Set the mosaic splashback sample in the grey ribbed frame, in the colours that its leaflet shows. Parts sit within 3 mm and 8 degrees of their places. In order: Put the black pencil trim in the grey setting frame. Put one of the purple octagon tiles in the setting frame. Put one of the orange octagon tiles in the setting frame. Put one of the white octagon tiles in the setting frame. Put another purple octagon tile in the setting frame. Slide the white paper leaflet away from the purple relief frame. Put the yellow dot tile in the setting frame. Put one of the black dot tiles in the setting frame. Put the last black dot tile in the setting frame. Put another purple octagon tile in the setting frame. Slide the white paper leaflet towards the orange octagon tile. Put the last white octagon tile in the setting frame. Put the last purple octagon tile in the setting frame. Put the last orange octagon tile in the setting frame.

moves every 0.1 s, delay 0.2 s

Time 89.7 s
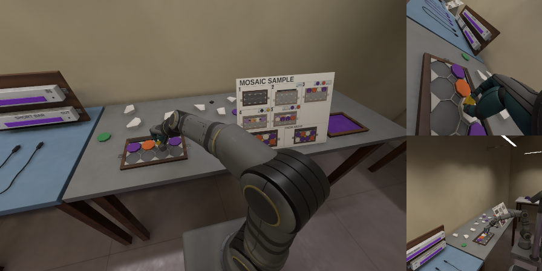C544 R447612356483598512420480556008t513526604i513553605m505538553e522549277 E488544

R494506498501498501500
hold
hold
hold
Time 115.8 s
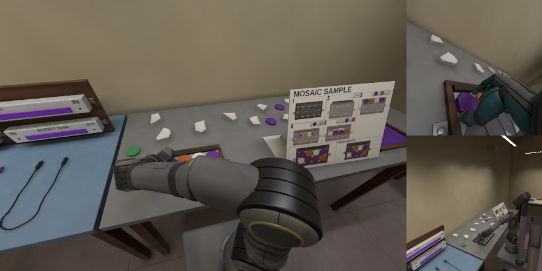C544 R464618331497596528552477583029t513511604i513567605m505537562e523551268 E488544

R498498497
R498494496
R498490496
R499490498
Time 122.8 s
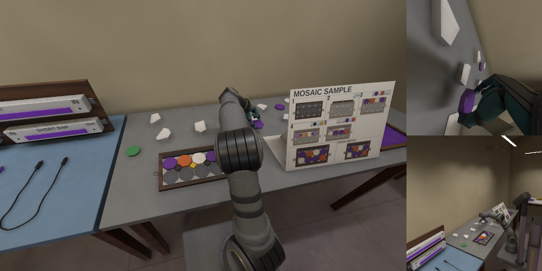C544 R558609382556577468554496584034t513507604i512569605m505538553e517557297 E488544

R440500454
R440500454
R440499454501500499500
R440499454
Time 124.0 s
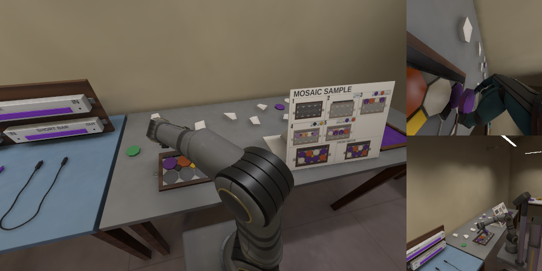C544 R502609339558576471554491584034t513507604i512569605m505538553e517550277 E488544

R456508466
R468509476
R479509484
R488508491
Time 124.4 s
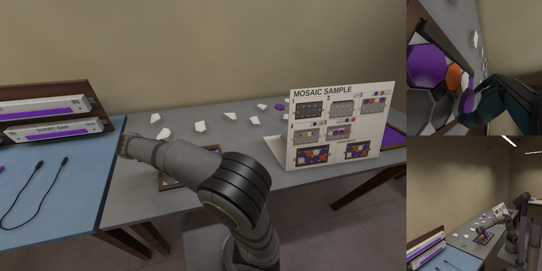C544 R487611328558576472554490584034t513507604i512569605m505538553e510552277 E488544

R495506496
R499504499500500500500
hold
hold
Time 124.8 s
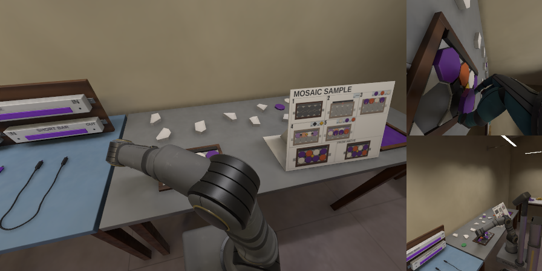C544 R484613325558576472554490584034t513507604i512569605m505538553e508553277 E488544

hold
R501504500501502499500
R501509500502503499500
R500511500
R500510501t499510499i501490499
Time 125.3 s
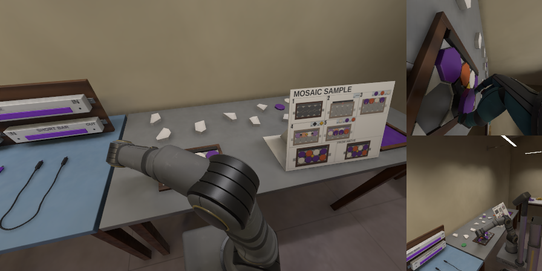C544 R484614325558576472554489583034t513507604i512569605m505538553e507554277 E488544

Rt500503500i501497500
Rt500499500i500501500
R501501500i500501500
R501501500t502498500i500501500
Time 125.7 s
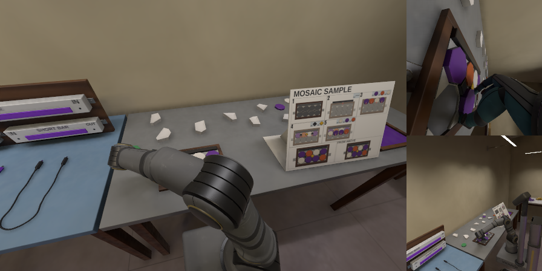C544 R484617325558576472556488582034t511507604i513570605m505538553e506554277 E488544

Rt502497500i500502500
Rt502495500i499503500
Rt503494500i500503500
Rt503494500i500501500
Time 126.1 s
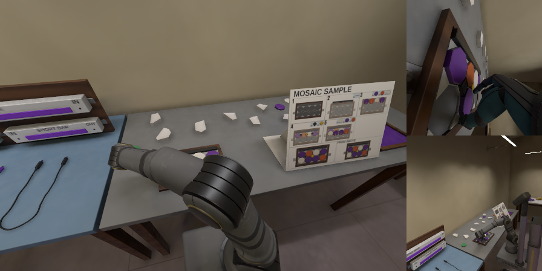C544 R484617325558576472556488582036t511507604i513572605m505538553e506554277 E488544

Rt504494500
Rt503497500i500501500
R501500500t503497500
R501499500
Rt503497500
Rt503497500
Rt503497500
hold
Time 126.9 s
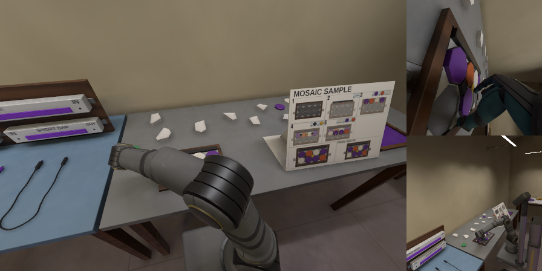C544 R484617325558576472556488582041t513503605i512575605m505538553e506554277 E488544

hold
R500493500t501499500i501495500m500499510
R500484500t500499500i500489500
R501469501497496500500i500488500m500499508
R504456502493493500500t499500500
R509444504488489500500t500507500i501498500
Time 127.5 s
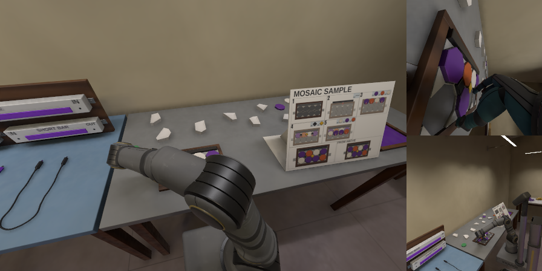C544 R484613325559576472555488583037t513502605i513566605m505537562e508553277 E488544

R517438505486487500500t500502500i500498500
R530442509485485499500t500506500i500496500
R544452513484484499500t500509500
R556469517484483498500t500512500
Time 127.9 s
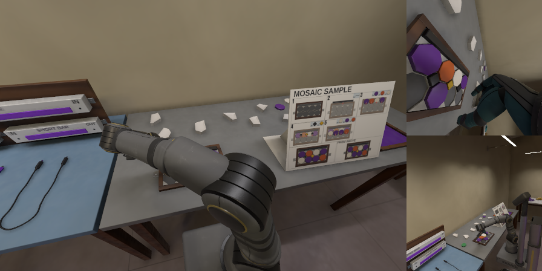C544 R488595326562572470544500590031t513506605i513562605m505536562e516550275 E488544

R564484519484483497500t500507500i500499500
R569494520485483496500i501495499
R570499520485482496500t500501500i500499500
R571500520485482495500t500501500i500499500e547502487
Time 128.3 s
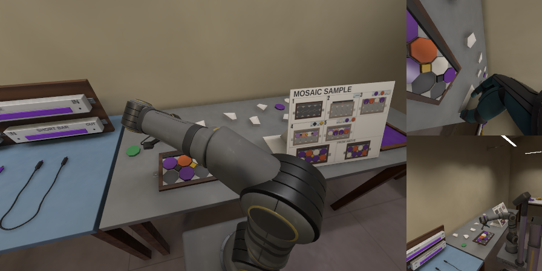C544 R506587332569566470527515595020t513515605i513559605m505536562e530548272 E488544

R571501520485482495500t500507499i500496499m500500499
R571501520485481494500t500501500i500501500m500501500
R570502520485481494500t500502500i500502500m500500501
R569502519486481493500m500500501
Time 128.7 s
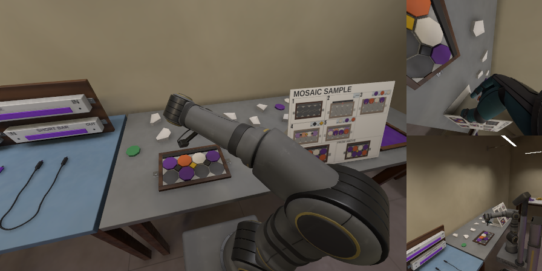C544 R529587338578557474510530595015t513519604i513556605m505537562e544549268 E488544

R567502518487482493500e532510486
R560502516489483494500
R551502514491486494500
R537502511493489496500
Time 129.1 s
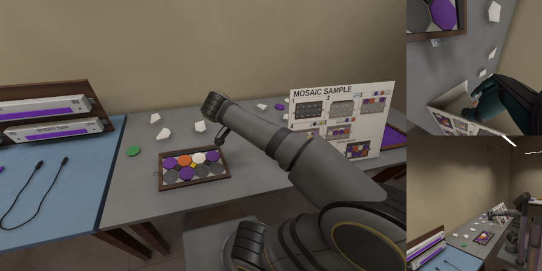C544 R550587344586548483494543590017t513519605i513559605m505537563e554552263 E488544

R526502508495492497500
R516502505497495498500
R509502503
hold
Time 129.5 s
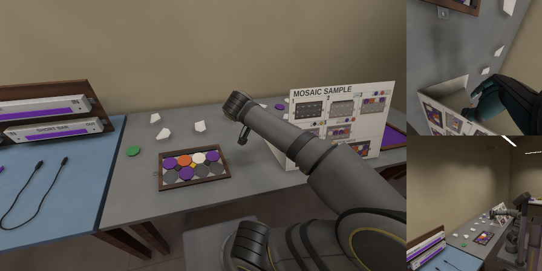C544 R560588347589544489487549586017t513519605i513559605m505537563e558553261 E488544

R502501501
hold
hold
hold
R507500502
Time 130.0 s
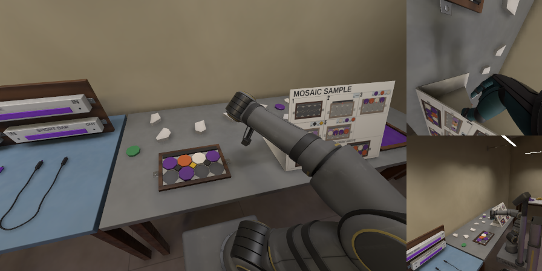C544 R561588347589543489486550586017t513519605i513559605m505537563e558553261 E488544

R515500503
R526500504e508504496
R533500505e510505495
R535500505e510505495
R533500505e508504495
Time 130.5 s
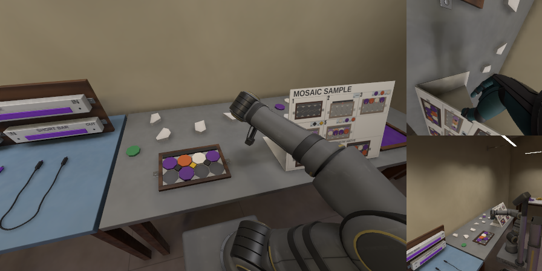C544 R566588348589544489486550586017t513519605i513559605m505537563e560554260 E488544

R527500504e506503496
R520500503t500504500i500498500
R513500502t500506500i500496500
hold
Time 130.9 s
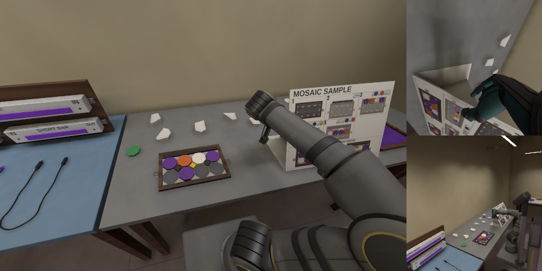C544 R574591346589544490485550585017t513519605i513559605m505537563e560558255 E488544

R504500501t500505500i500496500
Rt500504500i500496500
Rt500504500i500496500
Rt500505500i500496500
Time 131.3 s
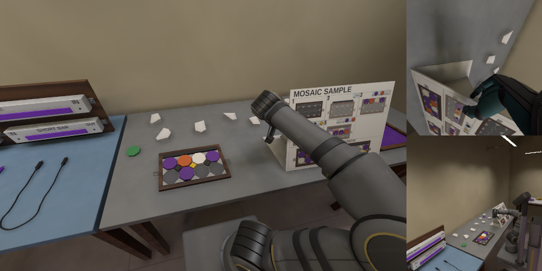C544 R576591346590543490485550585008t513525605i513555605m505536562e561558255 E488544

Rt499505500i500496500
Rt499505500i500496500
Ri500495500
Rt500500499i500495500
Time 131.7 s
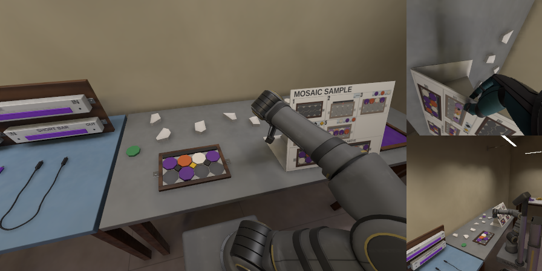C544 R576591346590543490485550585001t513530605i513550605m505537562e561558255 E488544

Rt500499499i501495500
Ri501495500
Rt500506499i500497499
Rt501511497i501493496m500500498
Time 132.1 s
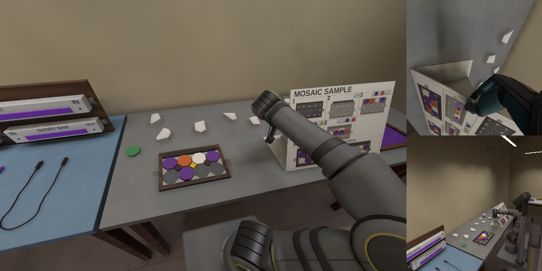C544 R576591346590543490485550585000t513529604i514545606m505537562e561558255 E488544

Rt501512497i501493496m500500497
hold
Rm500500497
Rt501507498i501495498m500500497
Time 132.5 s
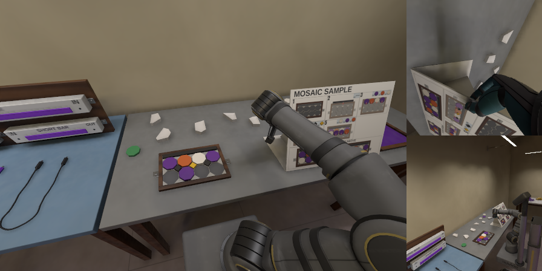C544 R576591346590543490485550585000t513532604i514543604m505537560e561558255 E488544

Rt501505499i501496499
Rm500500497
hold
R499500501m500500498
R493500500
R485500500
